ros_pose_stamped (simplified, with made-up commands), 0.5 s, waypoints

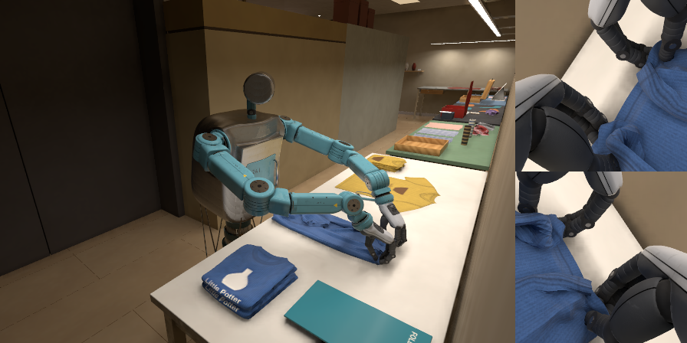R 680 -65 815, 0 0 -100, 91 42 0, 0, tips 17 43 120, 21 57 123, 4 58 124. L 685 53 817, 1 0 -100, -90 43 0, 17, tips 15 -29 124, 21 -62 125, 5 -60 125. Base. Camera 895 -934 1413, -60 73 -34, 78 63 -1
right_pose: {position: {x: 0.6801, y: -0.0648, z: 0.8146}, orientation: {x: 0.538, y: 0.843, z: 0.000, w: 0.001}}
right_gripper: {position: 0.0000}
right_thumb: {thumb_x: 0.0171, thumb_y: 0.0431, thumb_z: 0.1204}
right_index: {index_x: 0.0208, index_y: 0.0575, index_z: 0.1232}
right_middle: {middle_x: 0.0043, middle_y: 0.0581, middle_z: 0.1236}
left_pose: {position: {x: 0.6851, y: 0.0532, z: 0.8171}, orientation: {x: -0.535, y: 0.845, z: 0.000, w: 0.003}}
left_gripper: {position: 0.0175}
left_thumb: {thumb_x: 0.0145, thumb_y: -0.0288, thumb_z: 0.1238}
left_index: {index_x: 0.0208, index_y: -0.0623, index_z: 0.1254}
left_middle: {middle_x: 0.0045, middle_y: -0.0603, middle_z: 0.1253}
base: {forward: 0.0000, left: 0.0000, turn_left: 0.000}

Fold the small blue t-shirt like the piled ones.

right_pose: {position: {x: 0.6768, y: -0.0671, z: 0.8128}, orientation: {x: 0.538, y: 0.843, z: 0.000, w: 0.000}}
right_thumb: {thumb_x: 0.0192, thumb_y: 0.0632, thumb_z: 0.1115}
right_index: {index_x: 0.0202, index_y: 0.0408, index_z: 0.1170}
right_middle: {middle_x: 0.0047, middle_y: 0.0493, middle_z: 0.1202}
left_pose: {position: {x: 0.6806, y: 0.0551, z: 0.8131}, orientation: {x: -0.536, y: 0.844, z: 0.001, w: 0.003}}
left_gripper: {position: 0.0000}
left_thumb: {thumb_x: 0.0155, thumb_y: -0.0368, thumb_z: 0.1244}
left_index: {index_x: 0.0209, index_y: -0.0523, index_z: 0.1258}
left_middle: {middle_x: 0.0045, middle_y: -0.0505, middle_z: 0.1257}
